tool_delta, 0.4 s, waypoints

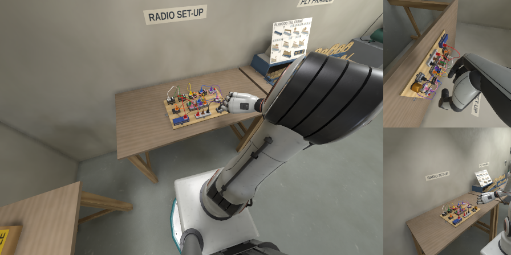R 241 543 579, -2 50 87, -99 8 -7, 25, tips 24 35 154, 23 99 156, 9 62 105, -14 57 94, -30 55 84. Base. Camera 715, 0 81 58, 100 0 0

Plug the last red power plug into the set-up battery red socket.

R480415513514496502501t499500500i500500500m500500500r500500499l500501500 B500499500
